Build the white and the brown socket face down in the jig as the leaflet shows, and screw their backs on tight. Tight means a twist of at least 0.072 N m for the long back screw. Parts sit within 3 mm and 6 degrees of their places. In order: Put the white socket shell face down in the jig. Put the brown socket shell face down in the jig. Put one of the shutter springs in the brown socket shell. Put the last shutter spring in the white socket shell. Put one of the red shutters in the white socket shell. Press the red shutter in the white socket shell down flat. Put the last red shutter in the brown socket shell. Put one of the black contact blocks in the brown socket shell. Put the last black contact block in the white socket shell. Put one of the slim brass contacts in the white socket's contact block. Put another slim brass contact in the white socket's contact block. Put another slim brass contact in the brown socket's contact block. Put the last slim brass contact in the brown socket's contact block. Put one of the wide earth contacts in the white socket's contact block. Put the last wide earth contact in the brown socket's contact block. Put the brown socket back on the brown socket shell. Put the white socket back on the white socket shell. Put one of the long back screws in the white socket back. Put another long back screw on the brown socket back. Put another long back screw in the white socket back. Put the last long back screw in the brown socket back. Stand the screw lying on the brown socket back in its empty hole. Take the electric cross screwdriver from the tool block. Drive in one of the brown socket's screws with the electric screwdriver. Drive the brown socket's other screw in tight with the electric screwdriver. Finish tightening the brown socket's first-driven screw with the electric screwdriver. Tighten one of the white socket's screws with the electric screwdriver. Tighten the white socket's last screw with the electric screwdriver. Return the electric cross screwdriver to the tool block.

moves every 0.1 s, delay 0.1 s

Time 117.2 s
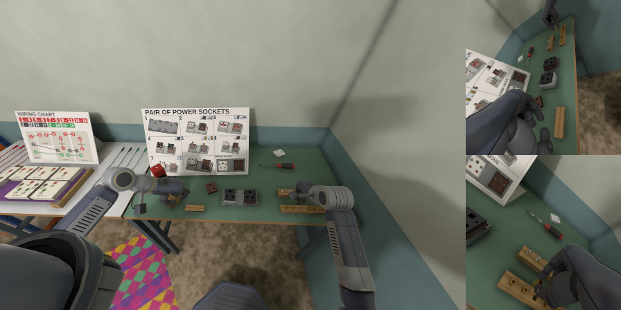C544 R563650340501600500503500600000t515536624i516557626m506543571r490541563l479539557e570633245 L442640331500600500414500449004t517467607i518439608m506457574r490460566l479461560e384604252

R448490506e504494524
R448491506e502493528
R448493506e499492531
R448494506e496490534
R448494506501500501500e492489535
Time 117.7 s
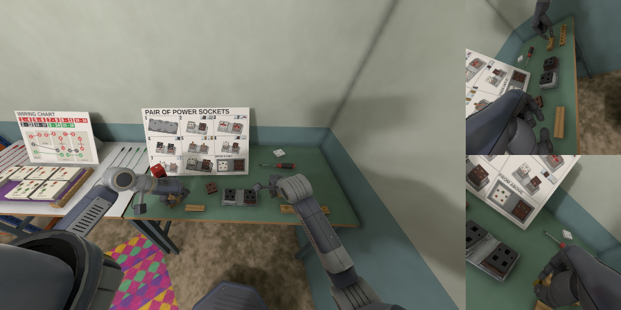C544 R534645344501600500503500600000t515536624i516557626m506543571r490541563l479539557e571629259 L442640331500600500414500449004t517467607i518439608m506457574r490460566l479461560e384604252

R447496506e486488534
R447497506e481486534
R448498506e477485533
R450501506500500501500e474486529
R457509505e476490520
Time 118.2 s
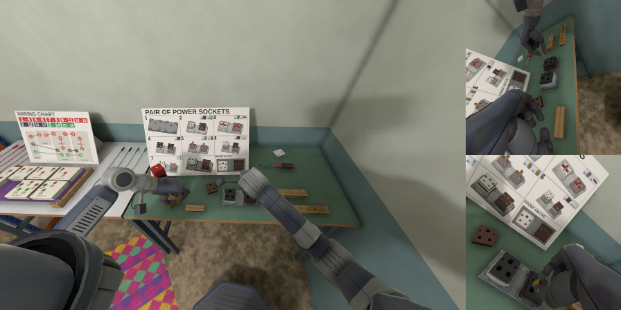C544 R505644347500600500503500600000t515536624i516557626m506543571r490541563l479539557e563622278 L442640331500600500414500449004t517467607i518439608m506457574r490460566l479461560e384603252

R466518503e480494510
R481524501
R493525499
R500517498
hold
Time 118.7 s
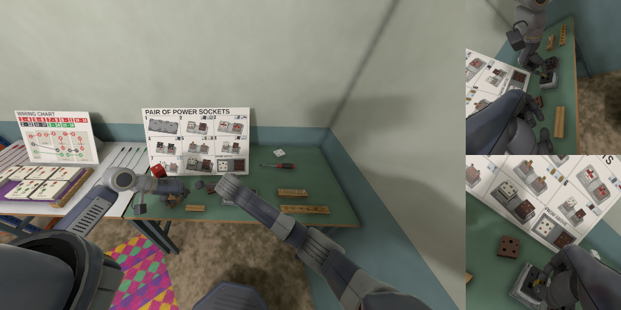C544 R489654349500600500503500600000t515536624i516557626m506543571r490541563l479539557e555620282 L442640331500600500414500449004t517467607i518439608m506457574r490460566l479461560e385604252

hold
hold
R500504500
R499508501
R500511501
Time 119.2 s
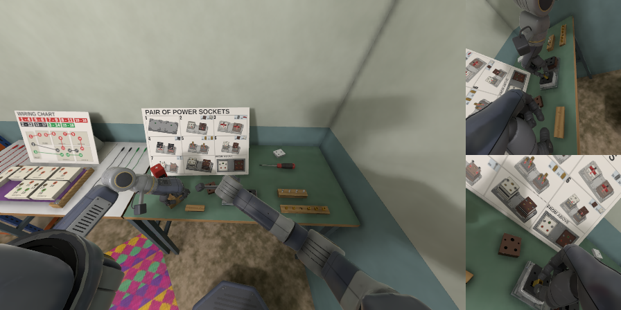C544 R489656349500600500503500600000t515536624i516557626m506543571r490541563l479539557e555621281 L442640331500600500414500449004t517467607i518439608m506457574r490460566l479461560e384604252

R501511500
R501506499
hold
hold
R501501499500500499500t501503499i500498499m500500499
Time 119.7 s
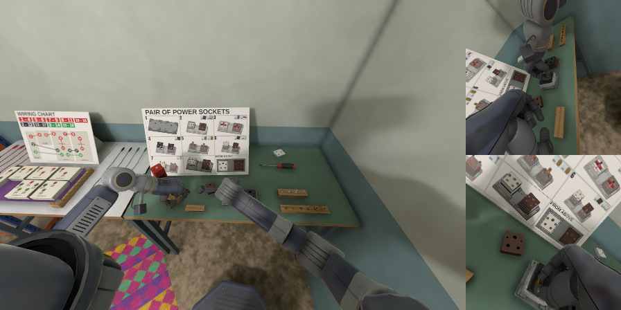C544 R489660350499600500503500600000t515535624i516557625m506543571r490541563l479539557e554622280 L442640331500600500414500449004t517467607i518439608m506457574r490460566l479461560e384604252

Rt500501500i500499500
Rt500499500i500501500m500500501
Rt500498500i500503500m500500501
Rt500497500i499504500
Rt500495500i499505500
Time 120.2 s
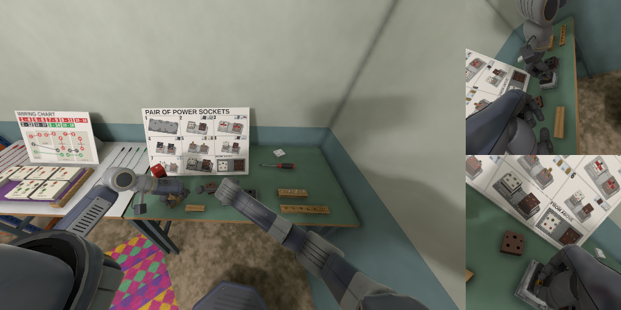C544 R489660350500600500503500600001t515534624i516558625m506544572r490541563l479539557e554622281 L442640331500600500414500449004t517467607i518439608m506457574r490460566l479461560e384604252

Rt500497500
Ri499506501
R501498499i499506501
R501487499i499506501
R504473499t500498500i499507501r500500501l500500501
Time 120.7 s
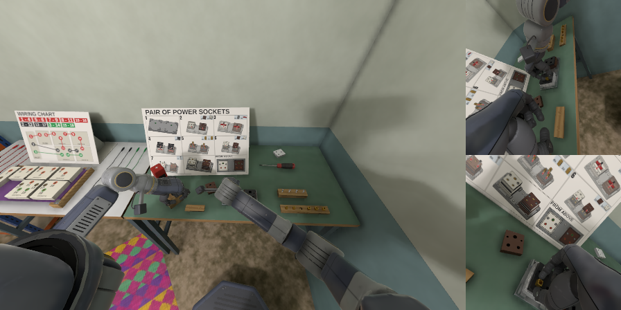C544 R489660350500600500503500600007t515530624i515562625m506544572r490541563l479539557e554622281 L442640331500600500414500449004t517467607i518439608m506457574r490460566l479461560e384604252

R515465497i500502500m500500501r500500502l500500502
R529466495m500500502e518499499
R542476493r500500502e525504490
R550487493i500499500r500499501l500500501e527510480
R553494492m500500501r500499501e525512473
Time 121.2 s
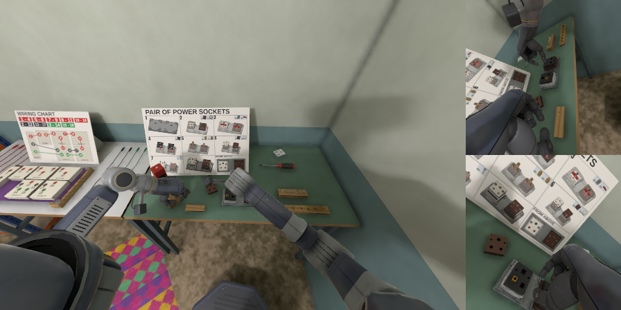C544 R501645349500600501503499600011t515529624i515566625m506544573r490541565l479539559e561621280 L442640331500600500414500449004t517467607i518439608m506457574r490460566l479461560e385604252

R553496492e521512470
R553498492500500500500e518511469
R554499492
R554499492
R553500492
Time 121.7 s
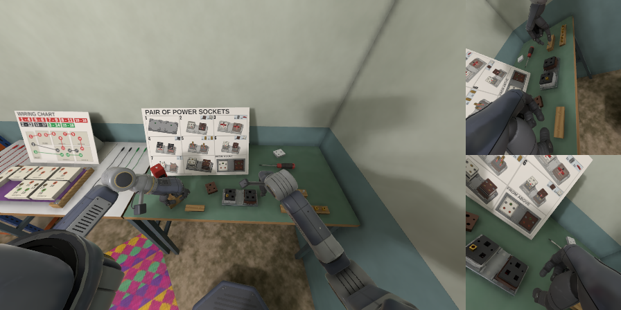C544 R529643345500600501503500600011t515529624i515565626m506543574r490540566l478539559e572628263 L442640331500600500414500449004t517467607i518439608m506457574r490460566l479461560e384604252

R553502491
R553504492
R553504492e505503481
R553505492e506501484
R553507492
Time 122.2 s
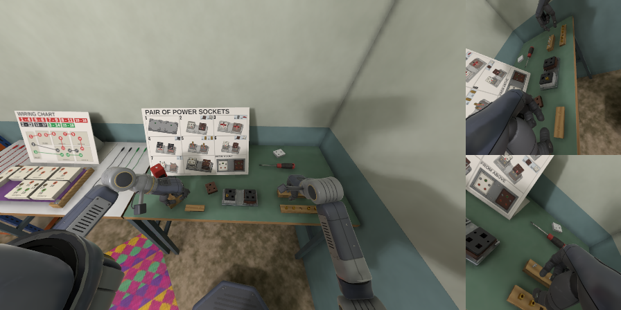C544 R558644341500600501503499600011t515529624i515565626m506543574r490540566l478539559e573631249 L442640331500600500414500449004t517467607i518439608m506457574r490460566l479461560e384604252

R551510492
R541517494
R528525495
R515529497
R506527498
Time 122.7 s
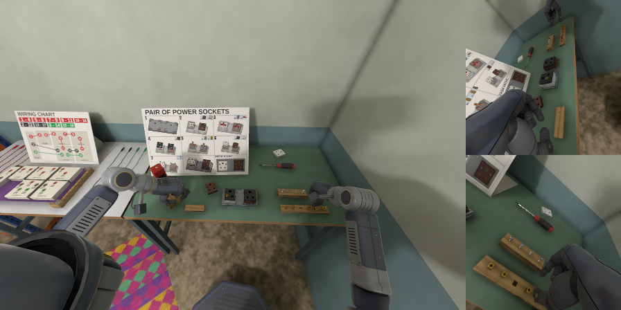C544 R582652338500600500503500600011t515529624i515565626m506543574r490540566l478539559e573633242 L442640331500600500414500449004t517467607i518439608m506457574r490460566l479461560e384604252

R501516499
R500505499
hold
hold
R499505500
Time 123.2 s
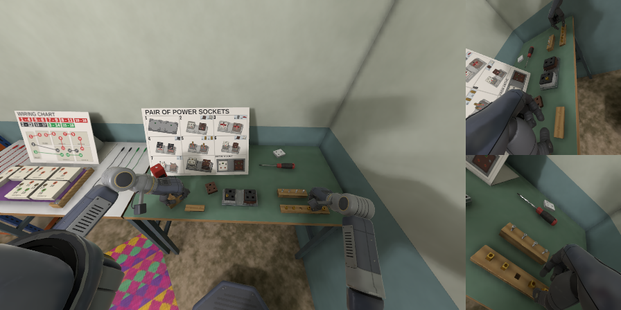C544 R583660338500600500503500600011t515529624i515565626m506543574r490540566l478539559e569634240 L442640331500600500414500449004t517467607i518439608m506457574r490460566l479461560e384604252

R498511501499501500500
R499514500
R500512500
R500507499
R500502499
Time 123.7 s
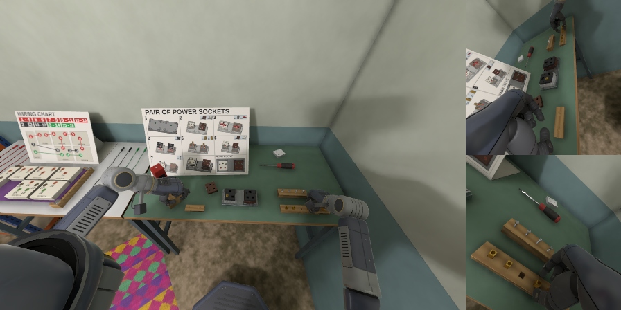C544 R583665338500600499504501600011t515529624i515565626m506543574r490540566l478539559e568634240 L442640331500600500414500449004t517467607i518439608m506457574r490460566l479461560e384604252

hold
Rt500504500i500495500
Rt500505500
Ri500494500
Rt501504500i501494500
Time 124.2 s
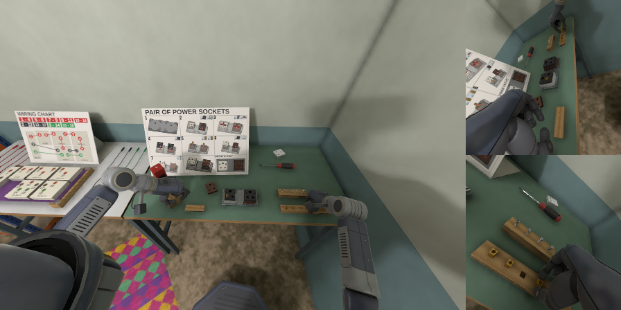C544 R583666338500600499504501600005t515532624i515561626m506544574r490540566l478539559e568634239 L442640331500600500414500449004t517467607i518439608m506457574r490460566l479461560e384603252

Rt501504500i501494500
Rt500504500i501494500
Rt500502499i500496499
Rt500502499m500500498r500500498l501500499
Rm500500497l501500498
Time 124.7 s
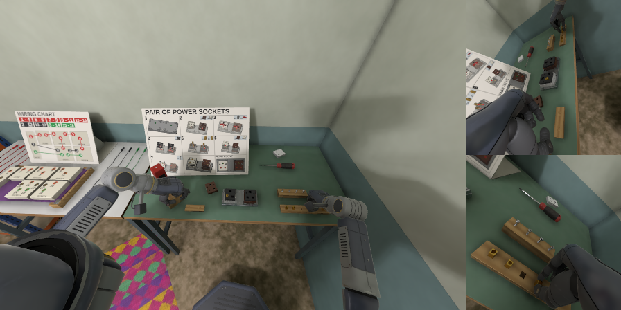C544 R583666338500600499504501600001t515534625i516556626m506544574r490540566l478539559e568634240 L442640331500600500414500449004t517467607i518439608m506457574r490460566l479461560e384603252

Rt500503499r500501498
Rm500500498r500501498l500500498
hold
hold
R500486499
R498472499e513496505
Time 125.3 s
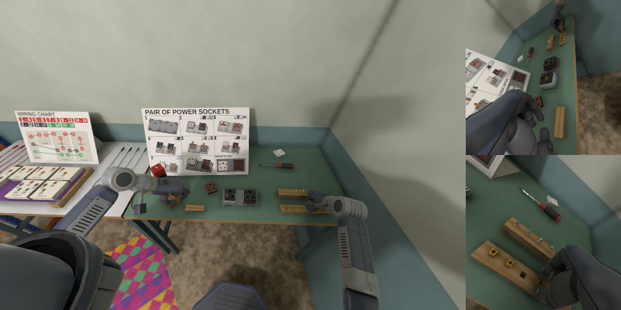C544 R583666338500600499504501600001t515534624i516556626m506544571r490541563l479539557e568634239 L442640331500600500414500449004t517467607i518439608m506457574r490460566l479461560e384603252

R485464501
R470465503
R457474505
R449483506t501503500i501497499
R447488507i500498499
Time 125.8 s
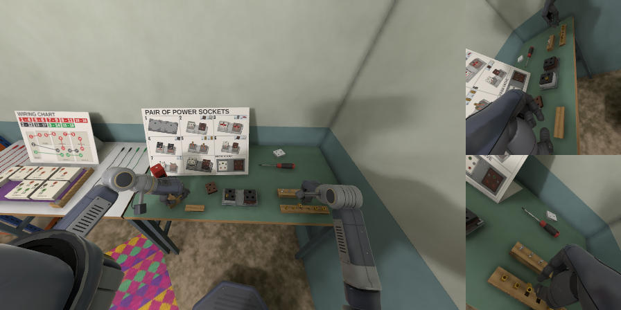C544 R571650340500600500504500600000t515536624i516554625m506544571r490541563l479539557e572633244 L442640331500600500414500449004t517467607i518439608m506457574r490460566l479461560e384604252

R447490507t500501501i500498501m500500504r500499504l500500503
R447492506501499501500t500503501i500498501e504494523
R447493506t499504500
R447494506t500503499
R446495506500500500500t500505499i501496499m500500499r500501498l500500499
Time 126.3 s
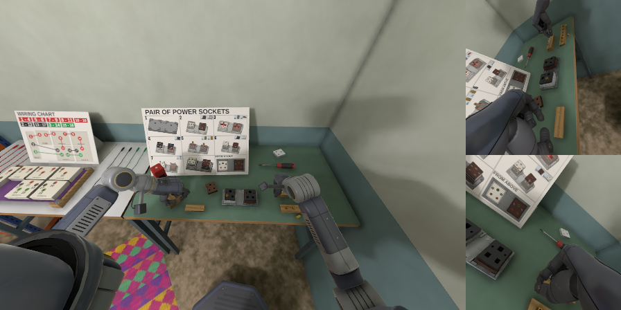C544 R538645344500600500503500600000t515539625i517551626m506544574r490540566l479539559e573630256 L442640331500600500414500449004t517467607i518439608m506457574r490460566l479461560e384603252

R446496506m500500497l500500498
R446497506r500500497
R447498506m500500498r500500498e483486534
R448500506m500500499l501500499e480485532
R455509505e479490522
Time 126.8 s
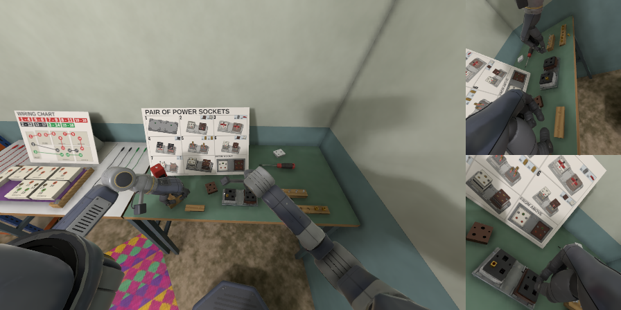C544 R509643348500600500503500600000t515540625i517551626m506544571r490540563l478539557e566624274 L442640331500600500414500449004t517467607i518439608m506457574r490460566l479461560e384603252

R465519503e482496511
R481525502
R493526500
R500517499
hold
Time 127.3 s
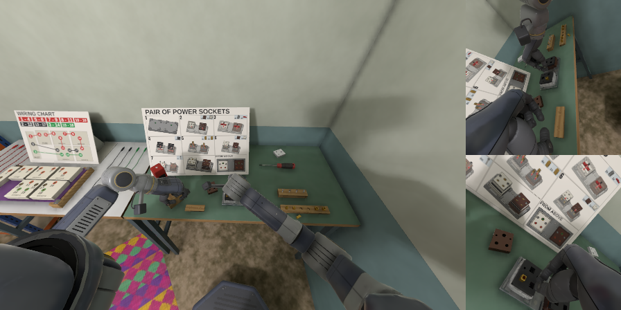C544 R496655349500600500503500600000t515540625i517551626m506544571r491541563l479539557e558622279 L442640331500600500414500449004t517467607i518439608m506457574r490460566l479461560e384603252

R501500499
hold
hold
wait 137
R501486499
R503474498500499500500t500502499i500499500
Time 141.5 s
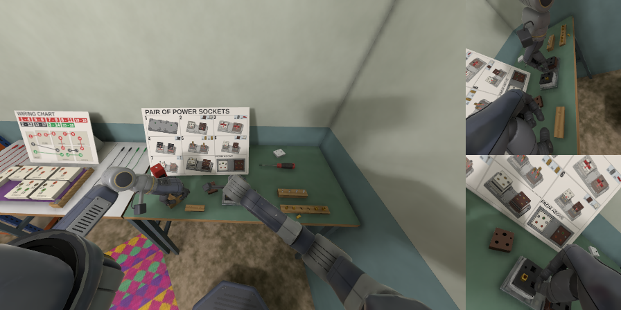C544 R496655350500600500503500600000t515540625i517551626m506544571r491541563l479539557e558622279 L442640331500600500414500449004t517467607i518439608m506457574r490460566l479461560e384603252

R511473495500498498500t500497499i499504500m500500502r500500502l500500501
R520479493501497495500t500493499i498512501m500500503l500500502
R526487491501494491500t500492500i498511500
R530495489501491488500r499500502l500500502e517501493
R534499487502490486500l500500501e521503488
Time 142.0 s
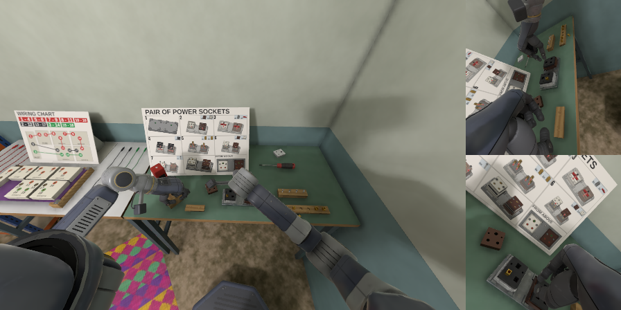C544 R503644347507600501497499600002t515534624i516558627m506544574r491540565l479539559e562621279 L442640331500600500414500449004t517467607i518439608m506457574r490460566l479461560e384603252

R538502486502490485500r500500501
R540504486502490485500i500501500
R540505486502490486500
R540506485502490486500e519508468
R541507485503490486500e518508464
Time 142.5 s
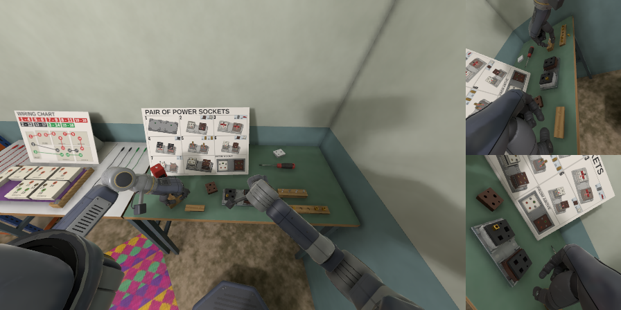C544 R524645341532594509477498597007t515531625i515562626m506544574r490540566l479539560e573625267 L442640331500600500414500449004t517467607i518439608m506457574r490460566l479461560e384603252

R540508486504490486500e515508458
R538507487505491487500e520502460
R538508486506491488500e537488467
R541510485506491487500e547478470
R542513484506491487500e546472470
